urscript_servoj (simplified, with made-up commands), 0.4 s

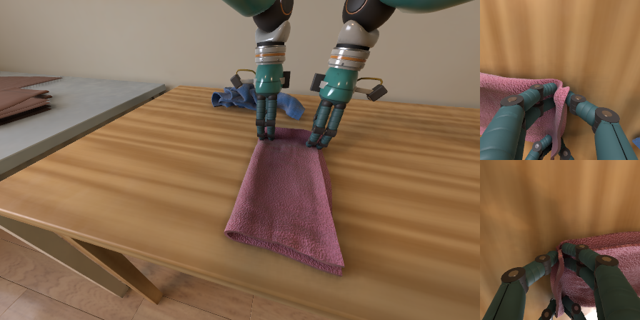R joints 92 28 -88 54 104 -75 -138, 556 -65 21, -13 9 -99, -99 0 13, 4, tips 0 -10 146, 12 11 147, -12 12 147. L joints 99 22 -105 46 -58 70 36, 562 46 21, -14 -8 -99, 99 -1 -14, 7, tips 0 11 146, 12 -12 147, -12 -12 147. Torso joints 469. Base. Head 14 39. Camera 190 21 230, 75 19 -63, 25 -97 0
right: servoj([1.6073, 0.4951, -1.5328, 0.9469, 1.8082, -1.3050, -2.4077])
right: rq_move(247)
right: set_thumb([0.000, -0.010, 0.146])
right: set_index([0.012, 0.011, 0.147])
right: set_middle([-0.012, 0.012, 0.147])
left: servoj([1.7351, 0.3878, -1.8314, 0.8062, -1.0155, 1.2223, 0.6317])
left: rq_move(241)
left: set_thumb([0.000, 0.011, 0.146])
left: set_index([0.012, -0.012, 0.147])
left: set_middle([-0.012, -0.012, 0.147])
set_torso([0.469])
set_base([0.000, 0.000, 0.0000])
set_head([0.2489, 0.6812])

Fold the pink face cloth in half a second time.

right: servoj([1.6068, 0.4944, -1.5313, 0.9494, 1.8120, -1.3162, -2.4040])
right: rq_move(255)
right: set_thumb([0.000, -0.008, 0.146])
right: set_index([0.012, 0.002, 0.147])
right: set_middle([-0.012, 0.004, 0.147])
left: servoj([1.7312, 0.3896, -1.8269, 0.8077, -1.0085, 1.2321, 0.6287])
left: rq_move(255)
left: set_thumb([0.000, 0.009, 0.146])
left: set_index([0.012, -0.006, 0.147])
left: set_middle([-0.012, -0.005, 0.146])
set_base([0.000, 0.000, 0.0001])
set_head([0.2477, 0.6801])
